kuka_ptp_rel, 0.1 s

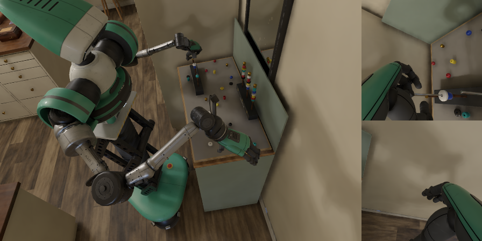R joints 70 41 -57 95 -131 83 -136, 578 -173 1158, 0 0 -100, 100 0 0, 96, tips 15 -12 123, 21 106 124, 4 106 125, -13 107 122, -28 104 102. L joints -27 32 32 130 4 -96 34, 266 527 1006, -26 23 -94, -64 -77 -1, 15, tips 17 -25 106, 18 -66 107, 7 -44 69, -10 -41 61, -21 -40 56. Torso joints 393. Base. Camera 580 -575 1865, -25 57 -78, 96 23 -14

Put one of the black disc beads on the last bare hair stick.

L: PTP_REL {A1 0.64, A2 0.46, A3 0.87, A4 0.83, A5 0.74, A6 -1.69, A7 -0.64}
L: GRIP(30.5)
L: SET_thumb({thumb_x -1.1, thumb_y 5.7, thumb_z 4.0})
L: SET_index({index_x -1.1, index_y -5.3, index_z 2.8})
L: SET_middle({middle_x 0.0, middle_y 0.0, middle_z 1.6})
